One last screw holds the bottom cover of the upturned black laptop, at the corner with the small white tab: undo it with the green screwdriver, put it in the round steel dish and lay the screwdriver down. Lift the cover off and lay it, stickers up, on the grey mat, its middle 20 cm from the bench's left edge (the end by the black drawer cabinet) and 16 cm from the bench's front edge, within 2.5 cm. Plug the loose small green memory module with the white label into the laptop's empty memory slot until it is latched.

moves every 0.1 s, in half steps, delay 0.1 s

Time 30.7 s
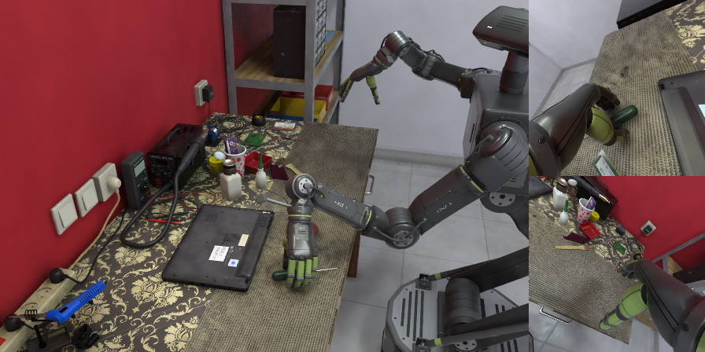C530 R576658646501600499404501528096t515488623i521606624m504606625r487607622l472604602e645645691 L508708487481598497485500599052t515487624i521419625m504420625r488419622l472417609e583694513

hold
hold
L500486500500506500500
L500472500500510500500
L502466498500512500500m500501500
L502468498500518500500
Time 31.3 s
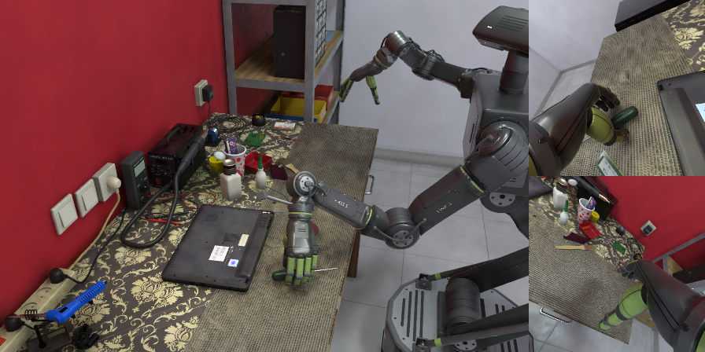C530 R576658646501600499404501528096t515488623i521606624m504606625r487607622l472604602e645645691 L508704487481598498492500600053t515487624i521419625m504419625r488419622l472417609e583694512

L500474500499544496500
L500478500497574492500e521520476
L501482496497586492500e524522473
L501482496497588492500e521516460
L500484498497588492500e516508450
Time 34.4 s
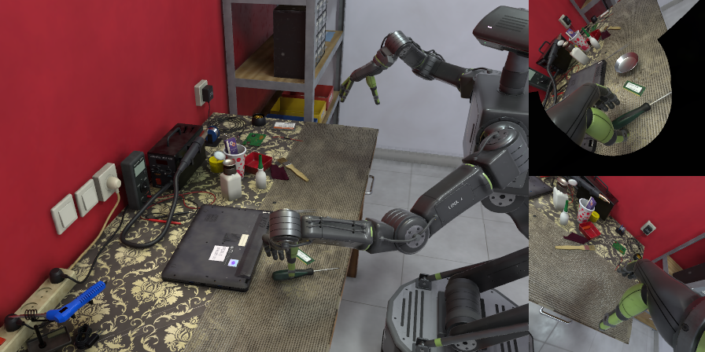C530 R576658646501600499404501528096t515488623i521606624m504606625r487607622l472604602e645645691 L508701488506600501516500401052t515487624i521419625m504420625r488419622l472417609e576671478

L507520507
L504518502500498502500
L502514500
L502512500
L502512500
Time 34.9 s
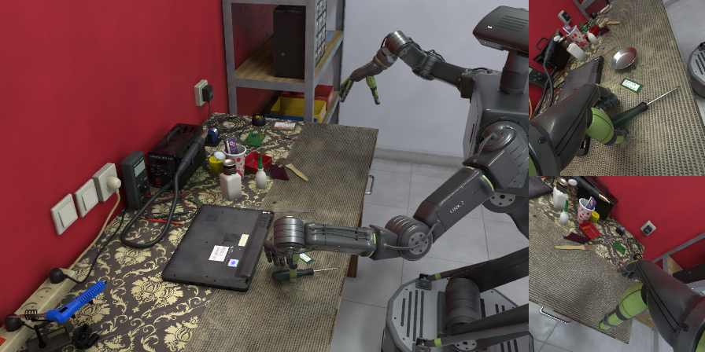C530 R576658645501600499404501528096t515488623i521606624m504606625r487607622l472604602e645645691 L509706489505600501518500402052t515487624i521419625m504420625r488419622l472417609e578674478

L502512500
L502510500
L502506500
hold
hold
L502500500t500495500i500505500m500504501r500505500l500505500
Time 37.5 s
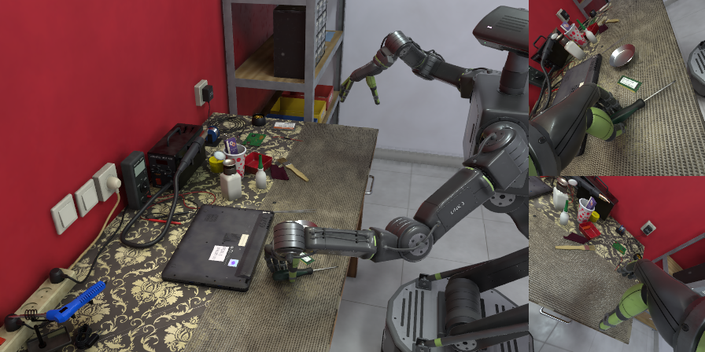C530 R576658645501600499404501528096t515488623i521606624m504606625r487607622l472604602e645645691 L509708488505600501518500402020t516473624i520438625m504438625r488438621l472441609e578675478

L496478503499502508500
L485448510497506522500
L478434513498508532500e499504504
L478440513500508534500
L480452514500508534500
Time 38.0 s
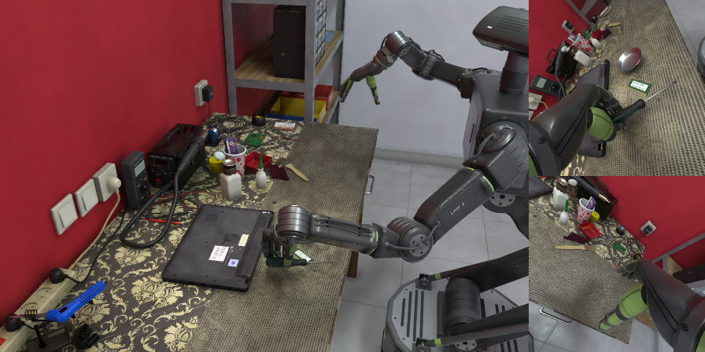C530 R576658646501600499404501528096t515488623i521606624m504606625r487607622l472604602e645645691 L504697491484599500513502401020t516473624i521438625m504438625r488438621l472441609e578676478

L482460514498510534500
L486464514497510536500
L488466513499510536500
L490468513500508534500
L493470511498508534500
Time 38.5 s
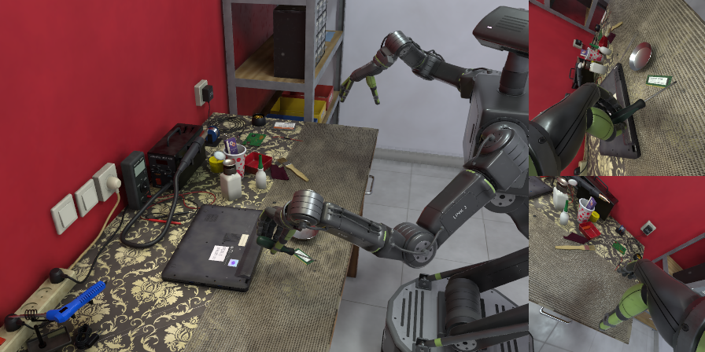C530 R576658645501600499404501528096t515488623i521606624m504606625r487607622l472604602e645645691 L498687494453588501503503400020t516473624i521438625m504438625r488438621l472441609e582680477

L495472511498510534500
L497474512500510534500
L499476510500508534500
L501478510498508534500
L503480510498510534500
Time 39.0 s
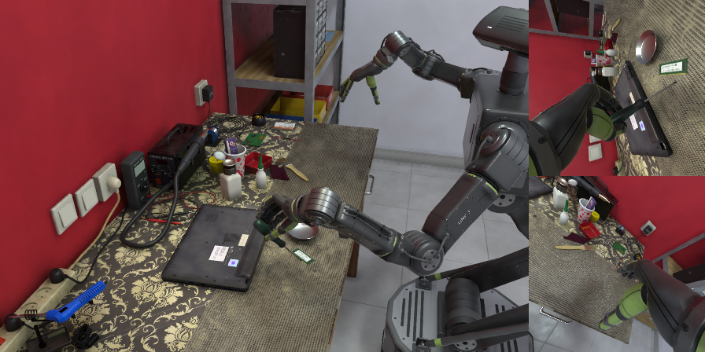C530 R576658646501600499404501528096t515488623i521606624m504606625r487607622l472604602e645645691 L496679497425566505494501400020t516473624i521438625m504438625r488438621l472441609e587687477

L503482510498510534500
L503484508499510536500
L505488509499508536500e524532515
L507492509498508534500e522530519
L507494507498510534500
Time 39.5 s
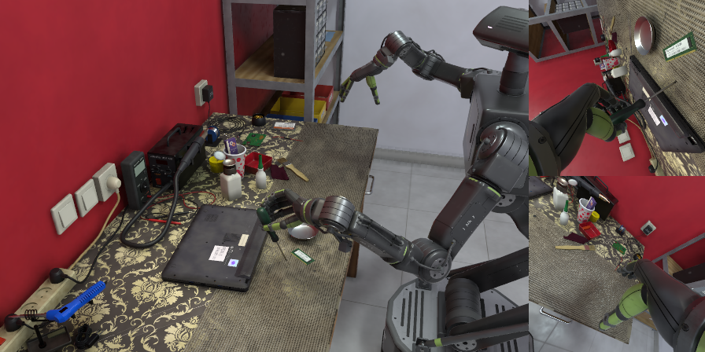C530 R576658646501600499404501528096t515488623i521606624m504606625r487607622l472604602e645645691 L496676500410541511486496401020t516473624i521438625m504438625r488438621l472441609e593695480

L507494505500510534500
L507498505498508534500
L507500505498508534500
L507504505498510534500
L508508503498510534500
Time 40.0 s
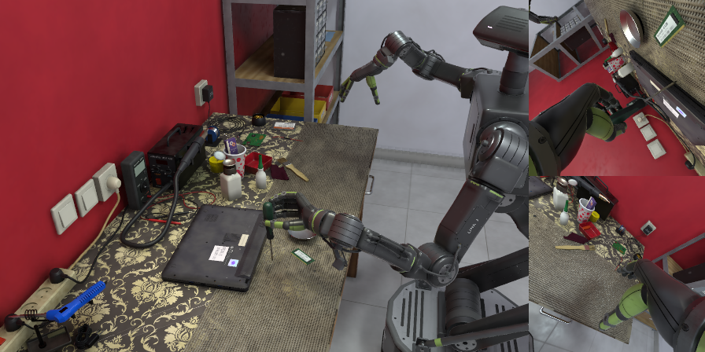C530 R576658646501600499404501528096t515488623i521606624m504606625r487607622l472604602e645645691 L498675501402508520479489403020t516473624i521438625m504438625r488438621l472441609e600702484

L506510503500508534500
L504512502499506524500
L498514502498502512500
L494514503
L492516503
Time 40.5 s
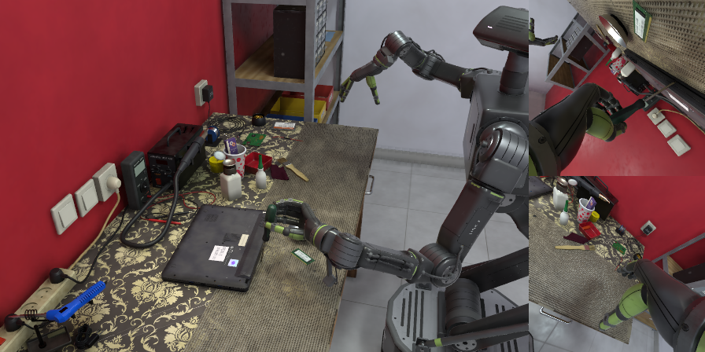C530 R576658646501600499404501528096t515488623i521606624m504606625r487607622l472604602e645645691 L497678502403493523478485404020t516473624i521438625m504438625r488438621l472441609e603705488

L494512501
hold
Li500506498m500502500r500501500l500501500
Lt500496500i500502500m500502501
L502498500t499504503i500498502m499501502r500504500l500505500
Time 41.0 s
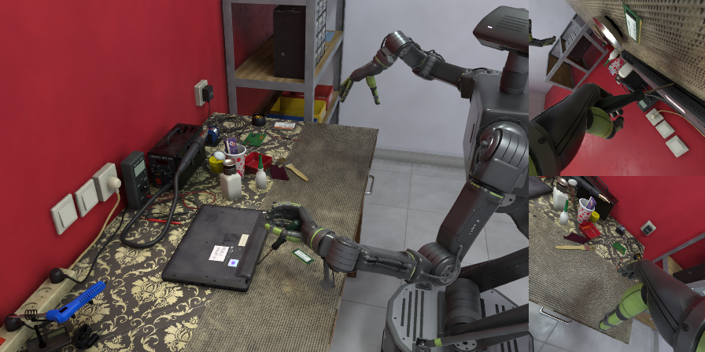C530 R576658646501600499404501528096t515488623i521606624m504606625r487607622l472604602e645645691 L496680502403493523478485403002t516461621i521446623m505442624r488439621l472442609e602705488

Lt499510503i500499502m499503501r500504500l500505500
Li500501501m500504500r500505500
Li500504501m500505500r500505500
Li500504500m500505500r500505500
Lt501495500i500501499m500500499r500504500
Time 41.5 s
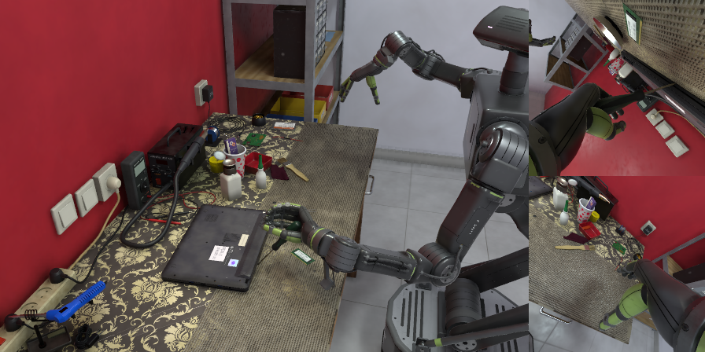C530 R576658646501600499404501528096t515488623i521606624m504606625r487607622l472604602e645645691 L496680502403493523478485404007t515471624i521448626m504449625r488447622l472447609e602705488

Lt501491498i500502498m500500499
L488494502502502502500t501493499i500499500m500498500r500499500l500499500
L469490506501502506500t500498500i500496501m500496501r500495500l500495500
L457486507501500508500t499502501i500493501m500493501r500492500l500494500
L457488507503500508500i500494500l500494500
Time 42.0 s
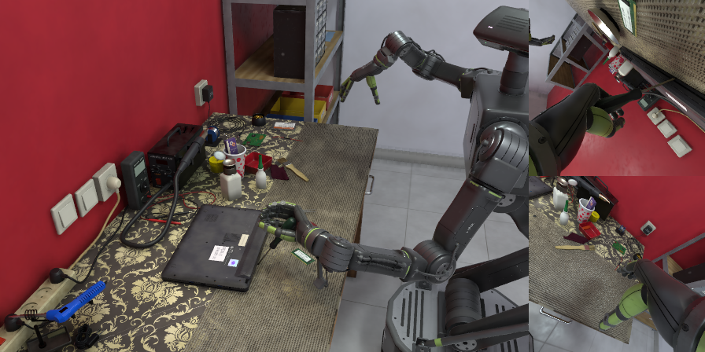C530 R576658646501600499404501528096t515488623i521606624m504606625r487607622l472604602e645645691 L490678503403490523478485404005t515464624i521445625m504444625r488444621l472443609e597702489

L459488509503500508500r500496500l500495500
L461488509503500506500
L473490505501500504500
hold
L500496500
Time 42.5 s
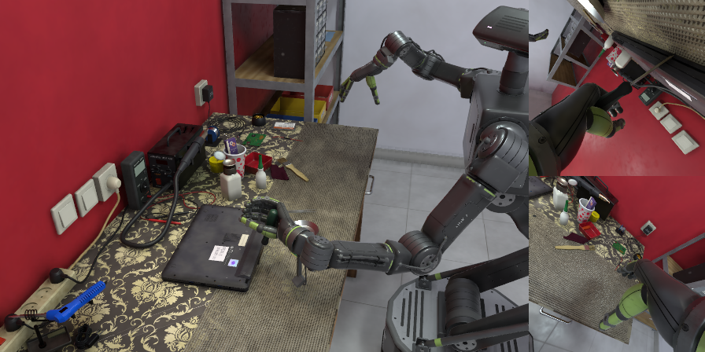C530 R576658646501600499404501528096t515488623i521606624m504606625r487607622l472604602e645645691 L482676505404484523479486403009t515465624i521441625m504441625r488440621l472438609e591697492

L502496500
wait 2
Lt499513500i500515494m501514492r501515493l504513496
Lt497527500m501515492
Li499515493m501514491r502514492l504512495
Li499510494m500513490r502513491l505511494
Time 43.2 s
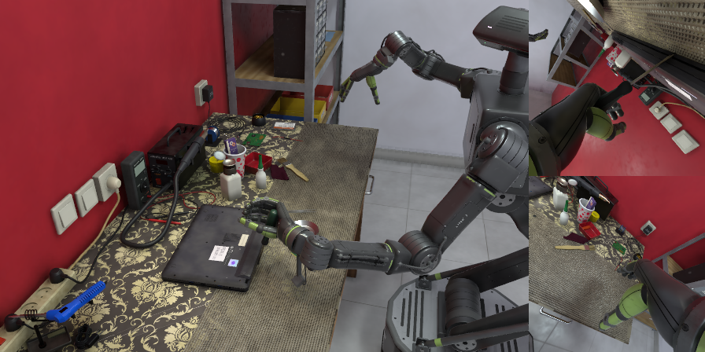C530 R576658646501600499404501528096t515488623i521606624m504606625r487607622l472604602e645645691 L482676505404484523479486403014t513483625i521455620m505454618r488454615l476449606e591697492

Li499507494m500512489r502512490l505511493
Li500504496m500511489r501511490l504511492
Li500503496m501510488r502510489l504510492
Li499503496m500507490r501509488l505508491
Li499502496m500504492r501507489l504507491
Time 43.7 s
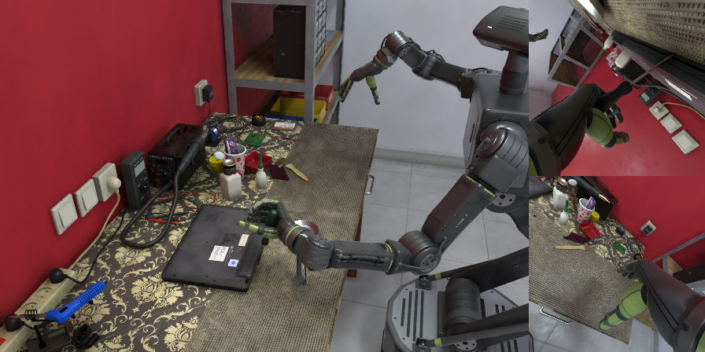C530 R576658646501600499404501528096t515488623i521606624m504606625r487607622l472604602e645645691 L482676505404484523479486403008t512492624i520465611m505473599r492473597l481468593e591697492

Li499502496m500501494r500504491l504504493
Li500502496m500500495r500502493l503503494
Li500502496m500500495r500500494l503502494
Li500502496m500500495r500500495l503501495
Li500501496m500499495r500499495l503500495
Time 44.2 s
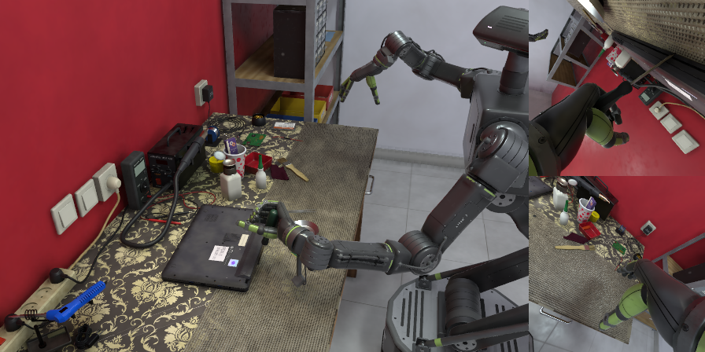C530 R576658646501600499404501528096t515488623i521606624m504606625r487607622l472604602e645645691 L482676505404484523479486403006t512492624i519468605m505474590r492477585l481473584e591697492

Li500501496m500499495r500499495l503500495
Li500501496m500499495r499499496l503500495
Li500501495m500499495r499498496l503500495
Li500501495m500498495r499498496l503500495
Li500501495m500498495r499498496l503499495
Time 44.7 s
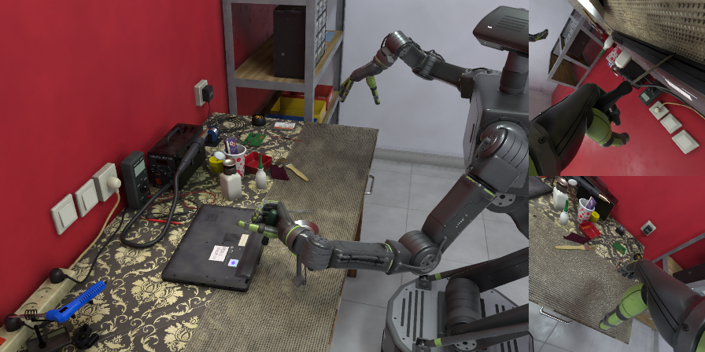C530 R576658646501600499404501528096t515488623i521606624m504606625r487607622l472604602e645645691 L482676505404484523479486403006t512493624i519470596m505472581r492475575l482473576e591697492

Li500500495m500498495r499498496l502499495
Li500500495m500498495r499498496l502499495
Li500500496m500498496r499498496l502499495
Li500500495m500497496r499497496l502499495
Li500500495m500497496r499497497l502499496
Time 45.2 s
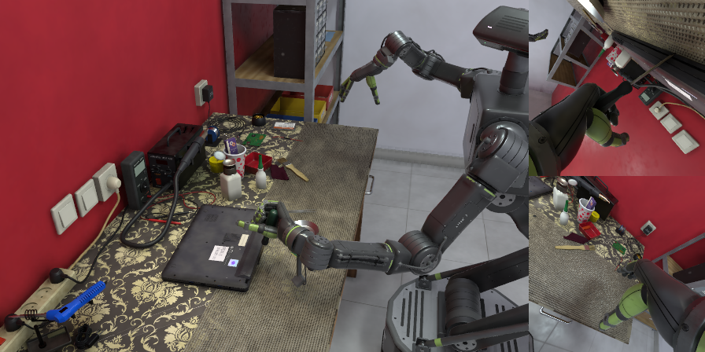C530 R576658646501600499404501528096t515488623i521606624m504606625r487607622l472604602e645645691 L482676505404484523479486403008t512493624i519471589m505469574r492473569l482472570e591697492

Li500499495m500497496r499497497l501498496
Li500499496m500497496r499497497l501498496
Li500499496m500497497r499497497l501498496
Li500499496m500497497r500497497l501498496
Lt500498500i500498496m500497497r500497497l501498496
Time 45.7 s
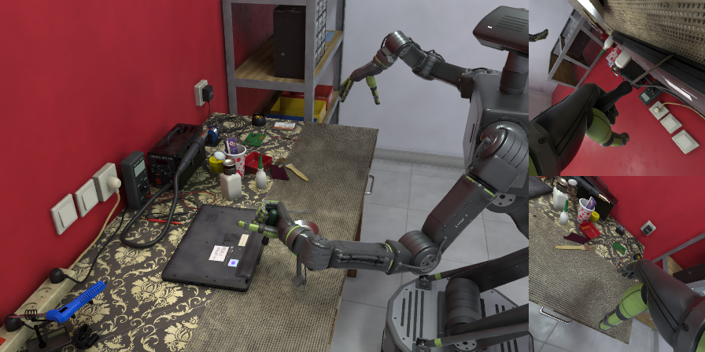C530 R576658646501600499404501528096t515488623i521606624m504606625r487607622l472604602e645645691 L482676505404484523479486403011t512493624i519469581m505463567r491467563l481469563e591697492

Lt502482500i500498496m500497497r499497497l500498496
Lt503473500i500498496m501497497r499497497l500498496
Lt503473499i501498496m501497497r499497497l500498497
Lt503478498i501498496m501497497r499497497l500497497
Lt501483497i501498496m500497496r499497497l500497497
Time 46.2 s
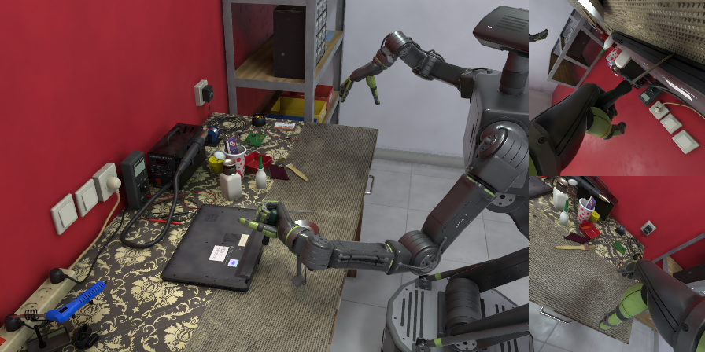C530 R576658646501600499404501528096t515488623i521606624m504606625r487607622l472604602e645645691 L482676505404484523479486403000t515466624i519466574m506461565r490465561l480466558e590697492

Li500498495l500497497
Lt497486494i500499494m499497495r499497496l500497496
Lt496489494i500499494
hold
hold
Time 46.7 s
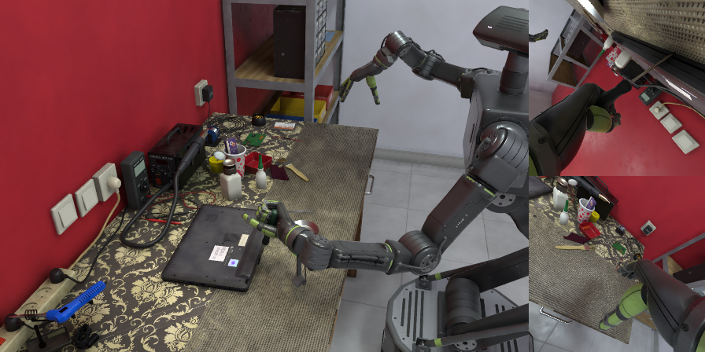C530 R576658646501600499404501528096t515488623i521606624m504606625r487607622l472604602e645645691 L482676505404484524479486403000t511449619i520461568m505460564r490464560l479464556e590697492

hold
Lt506505503i500497497m501500500r500497497l498498497
L500494500500500498500t509506501m501499499r501497496
L488478498500498486500t509508501i501497497m501499499l498498496
L476460499499498474500t505508500i501498496m501498497
L471454502500500468500t502504500m500498497l500498496
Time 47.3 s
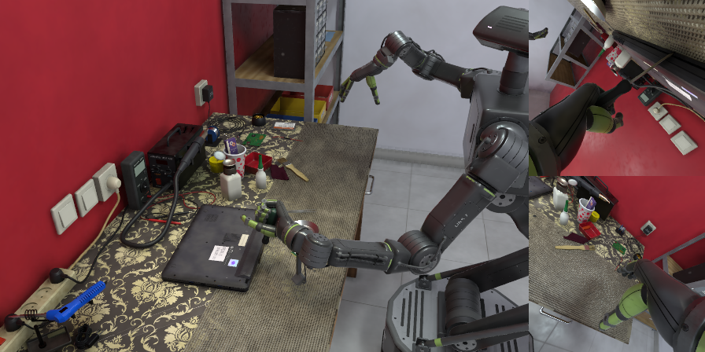C530 R576658646501600499404501528096t515488623i521606624m504606625r487607622l472604602e645645691 L480673505403491523478487403000t519456619i521459566m506460565r491464561l477463555e587693489

L473460507498500466500t501498498i500498495m499498496r499497495l501497496
L485466526499506474500
L498476550500516486500
L507486573501522494500t504495501i500497499m500499500r499496498l501499499
L511492590502526498500i500496499
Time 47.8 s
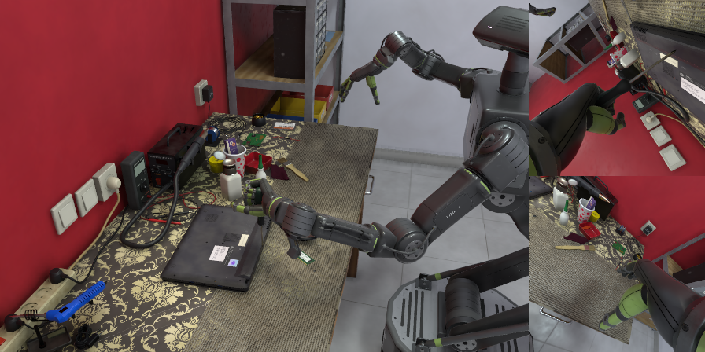C530 R576658645501600499404501528096t515488623i521606624m504606625r487607622l472604602e645645691 L475666516406513533466492406000t522455618i520459565m505460564r490464560l477463555e578683490

L514496597502528500500t506492499l501498498
L516496595502528500500t507491495l501497497
L516496595502526500500t507496497i501498496m500499497r499497496l501497496
L516496595500526500500t506503499i501498495r500498495
L516496593502528500500
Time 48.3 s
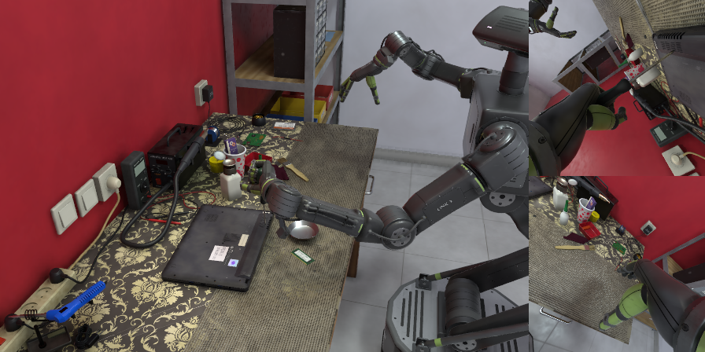C530 R576658646501600499404501528096t515488623i521606624m504606625r487607622l472604602e645645691 L479666540416513553446493416000t531448616i521458565m505460565r490463561l478463556e573680500

L516496593502528500500
L517500587502526500500t501502502i500499499m500500499r500498498l500500499
L516502577502524500500t501499500i499498498r500497497l500500498
L510512546500514500500t501497498i499497497m500499499l499499497
L504518515t501500499m500498498r499497496l499498496
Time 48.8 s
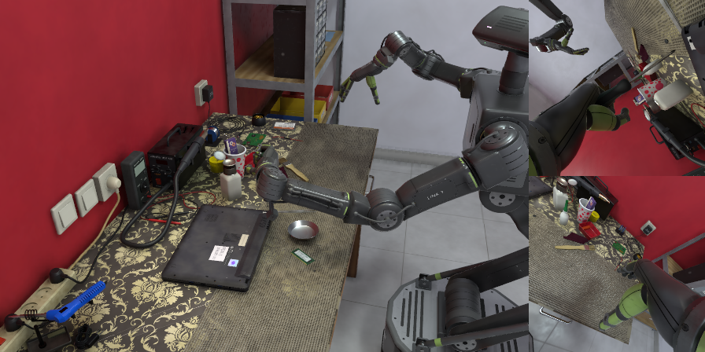C530 R576658646501600499404501528096t515488623i521606624m504606625r487607622l472604602e645645691 L484667565432512572427494432000t534451617i520459565m506460565r490463561l477464555e569674510

L502516498t500502500i500498496r499498495l500498496
Lt500504500m499498497r499498494l501497496
hold
hold
L500502498502500500500t500494500i501498498m501500499r501497498l502499500
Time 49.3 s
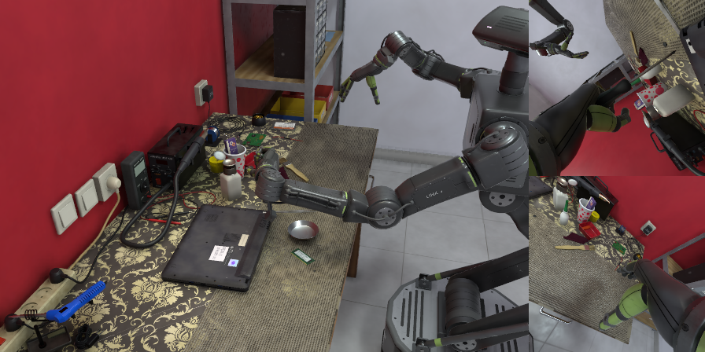C530 R576658646501600499404501528096t515488623i521606624m504606625r487607622l472604602e645645691 L484669565432512572427494432000t534454616i520459564m505460564r490464560l477463555e570675510

L500508498504500501500t500496501i502497498r501496498
L500506498504500501500m502500499r501496498
Lt500498500i502497497m501499498l501498497
Lt500497498i501498496m500498498r499497496l500498496
Lt500500499i499498495m499498497r498498495l500498495
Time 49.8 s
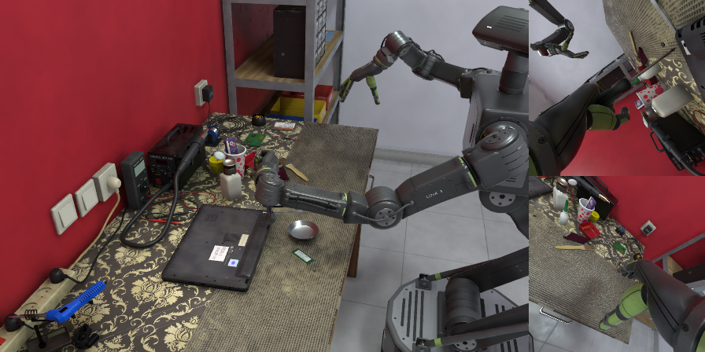C530 R576658646501600499404501528096t515488623i521606624m504606625r487607622l472604602e645645691 L483671565432510572427495432000t535450617i522458565m507460565r491463561l478463556e570676510

hold
hold
L500506498500500502500t500502501i500498499m499500499r500498497l501499499
L498514498t500501500r501497497
L500518498t500500499i500497498l500498499
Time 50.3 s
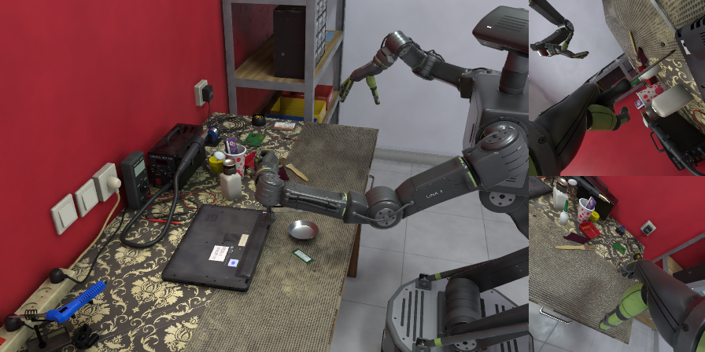C530 R576658646501600499404501528096t515488623i521606624m504606625r487607622l472604602e645645691 L483672565431509572427495432000t534452616i521459565m505460564r490464560l477463555e570676510

L502514500t500501499m500499498r501497496l500497497
L502508500i500497496m500498498r500497495
Lt500501499r499498495l501498496
hold
Lt500498502i500500498m500500499r499498498l501500499
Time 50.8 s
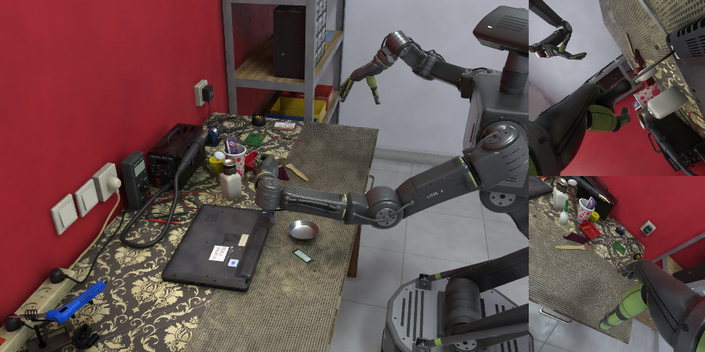C530 R576658646501600499404501528096t515488623i521606624m504606625r487607622l472604602e645645691 L483674565431510572427495432000t534453615i520458565m505460564r490464560l477463555e570676510

L500506498500498502500t500496502i501499498m501500499r499497497l502500499
L497508494500486502500t500497502i501498496m501500498l502500498
L494510487500470502500r500497496l501499496
L491512479500452502500t500499499m500499497l501498495
L489512474502442502500t500502500i500498496m500498497r501497495
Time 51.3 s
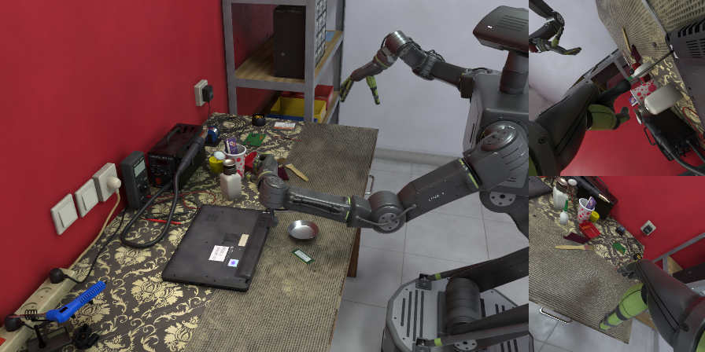C530 R576658646501600499404501528096t515488623i521606624m504606625r487607622l472604602e645645691 L480674562418510556443494418000t534450617i521459564m506460564r490464560l477464555e576685510

L491512473502438502500e561572496
L494512469502436502500e558560489
L498512467501436504500e553552497
L502510470499436504500i500498499m499499500r499498498l501499500e547544510
L507510473499438504500t500499498r498497498l500498500e542538532
